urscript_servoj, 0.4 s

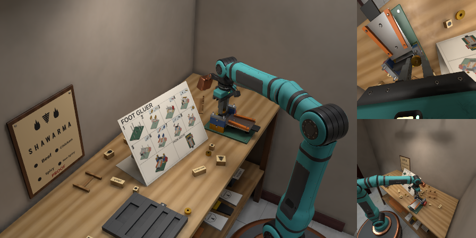R joints 32 -7 108 0 80 -17, 503 -271 138, 0 0 -100, 26 97 0, 24. Base. Camera -43 1081 1110, 41 -70 -58, -86 -51 2
servoj([0.5500, -0.1296, 1.8784, 0.0003, 1.3891, -0.2892])
rq_move(198)
set_base([0.000, 0.000, 0.0000])

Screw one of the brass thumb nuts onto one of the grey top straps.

servoj([0.5519, -0.1336, 1.8876, 0.0008, 1.3829, -0.2912])
rq_move(222)
